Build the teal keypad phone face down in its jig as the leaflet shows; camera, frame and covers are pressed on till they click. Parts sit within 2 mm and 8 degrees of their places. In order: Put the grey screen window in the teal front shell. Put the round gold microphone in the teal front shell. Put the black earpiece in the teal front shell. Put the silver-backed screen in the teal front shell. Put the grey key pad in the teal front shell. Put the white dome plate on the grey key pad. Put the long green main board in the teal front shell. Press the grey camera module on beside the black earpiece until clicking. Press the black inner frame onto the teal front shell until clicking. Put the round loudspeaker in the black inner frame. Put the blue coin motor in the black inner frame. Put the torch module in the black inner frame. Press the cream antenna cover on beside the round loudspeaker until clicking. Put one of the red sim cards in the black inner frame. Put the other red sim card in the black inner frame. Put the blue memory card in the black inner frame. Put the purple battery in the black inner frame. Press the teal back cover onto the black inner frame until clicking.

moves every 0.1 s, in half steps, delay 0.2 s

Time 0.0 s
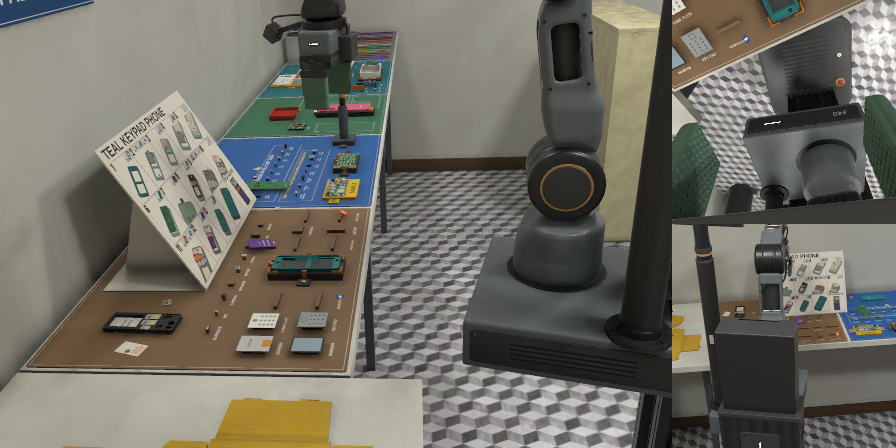C524 R492565514500600500535500594094e574516495

hold
B500500501
B500500505
B501500511
B501500517
B501500522
B501500527
B502500532
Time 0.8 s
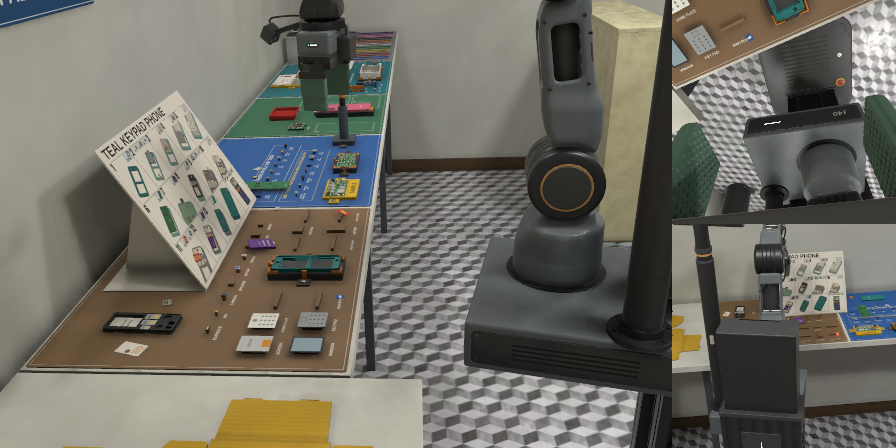C524 R491565512500600500532500595094e574516494

R499500498 B503500537
B503500542
B503500547
B503500551
B503500555
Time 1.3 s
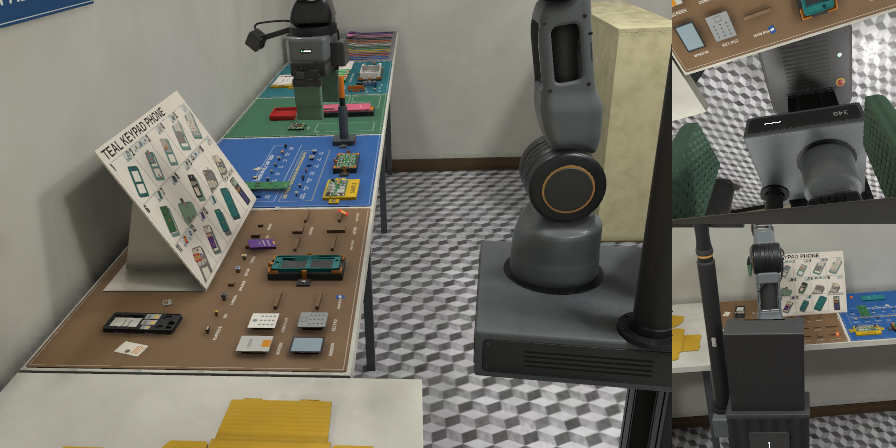C524 R488565499500600500521500598094e572516492

B503500559
B504500564
B504500567
B505500571
B505500574
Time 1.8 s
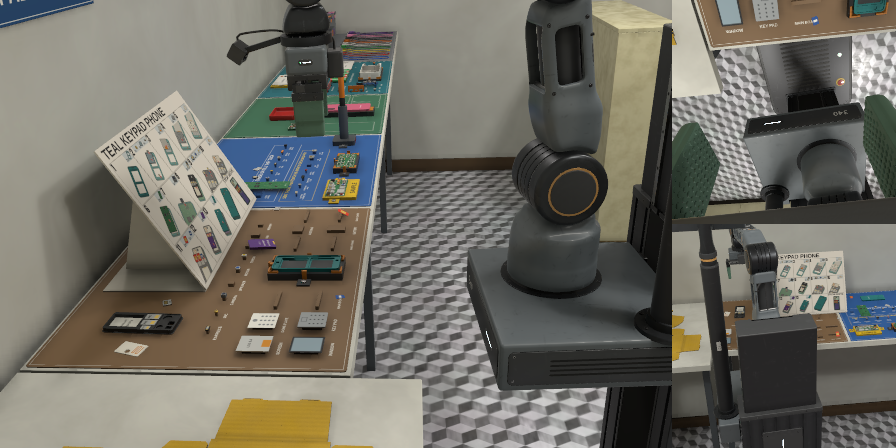C524 R486565477500600500500500600094e570516487

R500500498 B505500578
B505500580
B505500582
B505500585
B505500587
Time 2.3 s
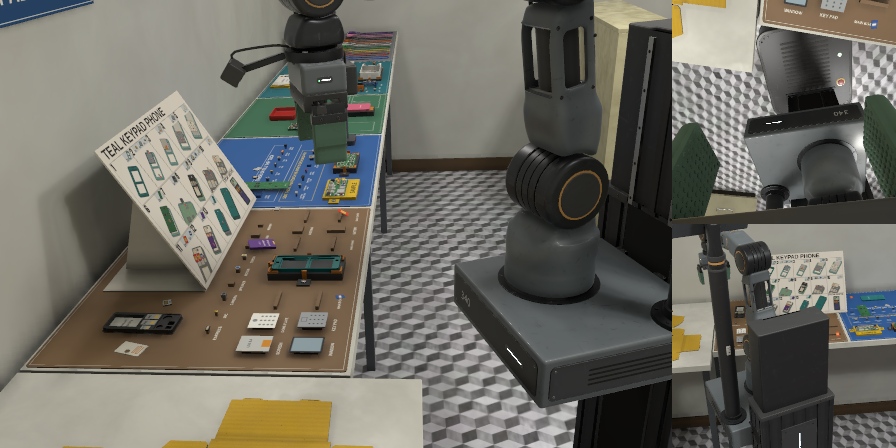C524 R491565449500600500474500596094e569516481

B505501588
B506501590
B506501590
B506501591
B505501591
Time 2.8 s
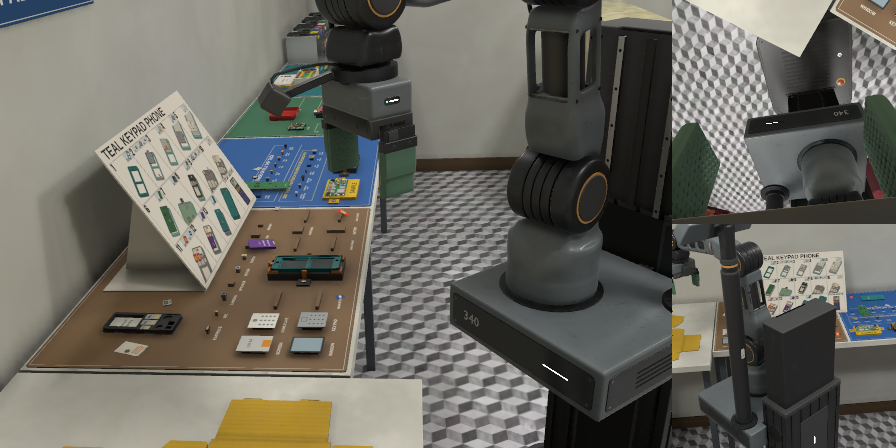C524 R505565419500600500445500584094e570516473

B505501591
B505501590
B506501590
B506501589
B505501587
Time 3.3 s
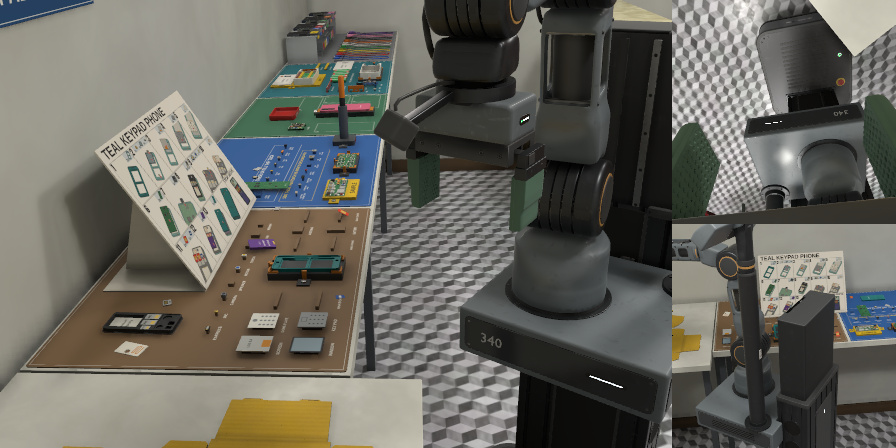C524 R530565394500600500421500561094e573516466

B505501586
B505501584
B505501581
B505501578
B505501576
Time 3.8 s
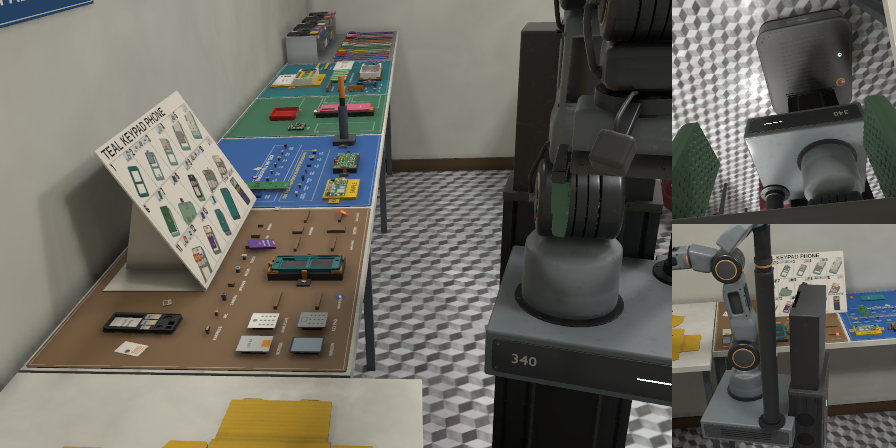C524 R559565378500600500406500534094e578516461

B504501573
B504501569
B503501564
B503501561
R498500500 B503501557
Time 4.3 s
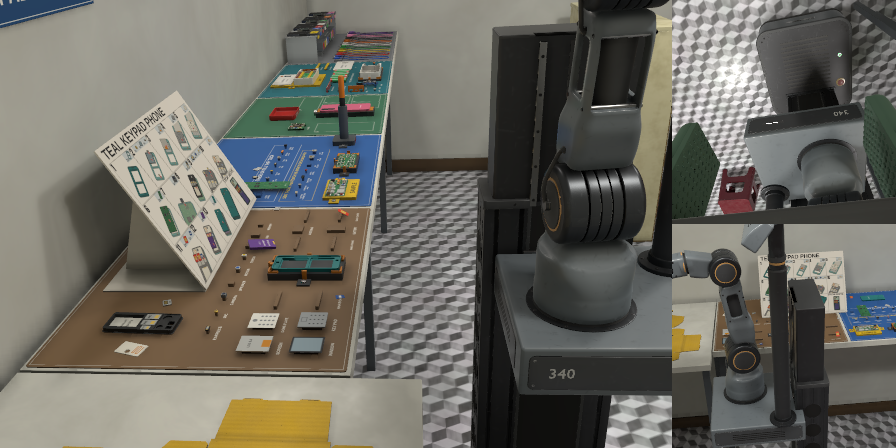C524 R588565373500600500400500507094e583516457

B503501553
B503501548
B503501544
B502501540
B502500534
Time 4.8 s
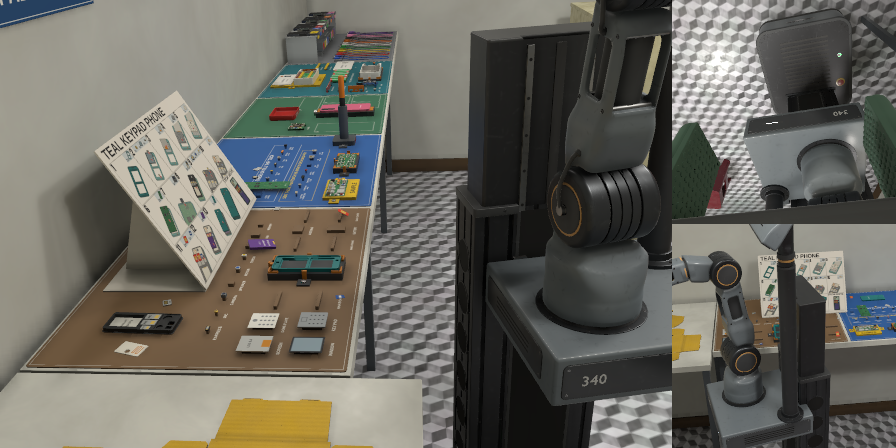C524 R609565374500600500401500487094e588516456

B501500529
B501500525
R498500500 B501500520
B501500514
R498500498 B500500508
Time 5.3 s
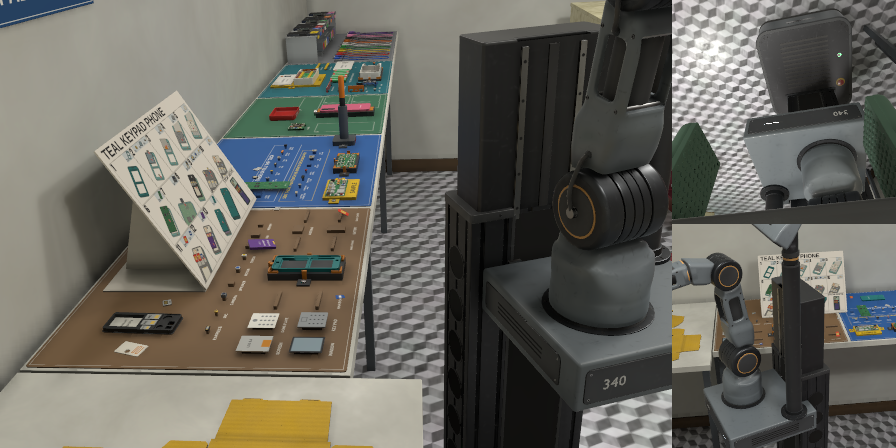C524 R622565377500600500403500475094e591516455

B500500505
B500500512
B500500527
R502500500 B499500545
B499500559
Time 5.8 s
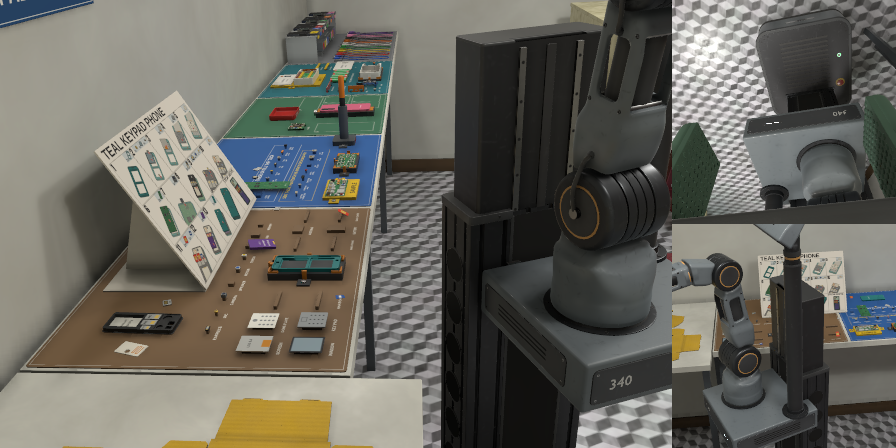C524 R626565378500600500404500471094e592516455

R501500502 B499500567
B499500568
B498500563
B498501553
B499501538
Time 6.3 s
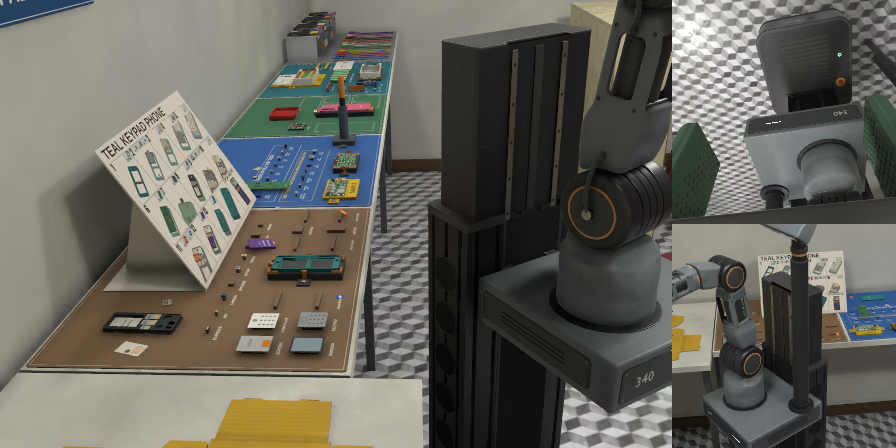C524 R645565389500600500412500452094e596516458

B500501519
R499500497 B497501501
B490501488
B480501480
B471501475
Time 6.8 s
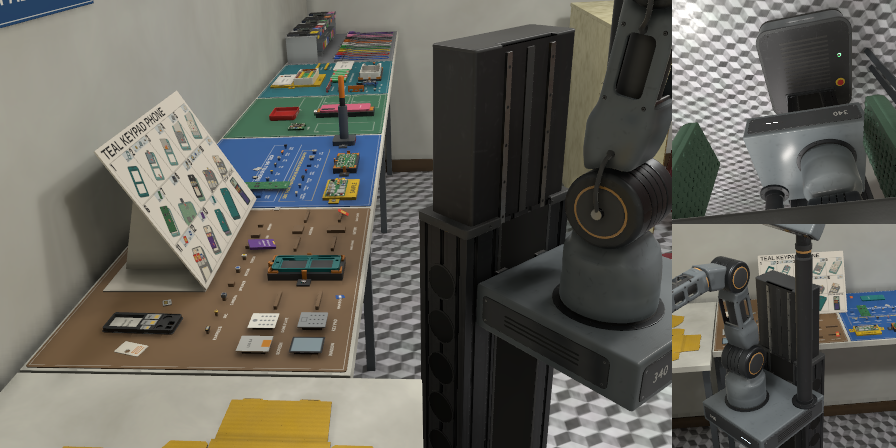C524 R655565397500600500418500443094e598516460

R497500501 B462501469
B454502462
B447502453
B442503446
B437503441
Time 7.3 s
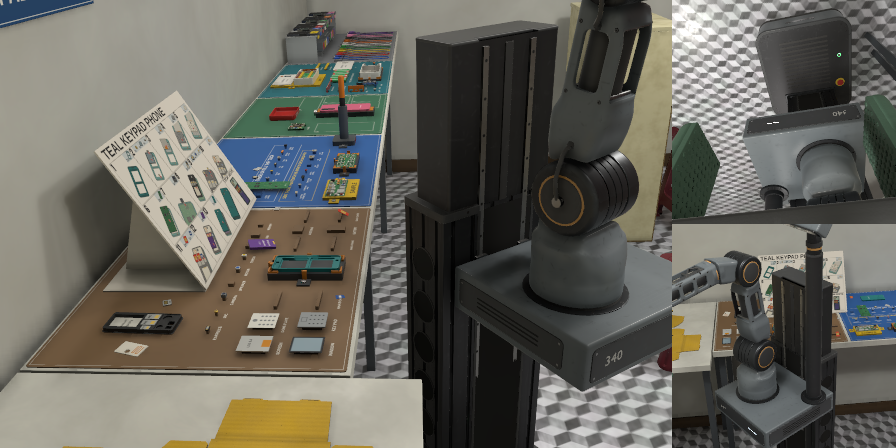C524 R636565403500600501412500452094e587516472

R498498499 B433504437
B430504435
B428504432
B428504432
B429504432
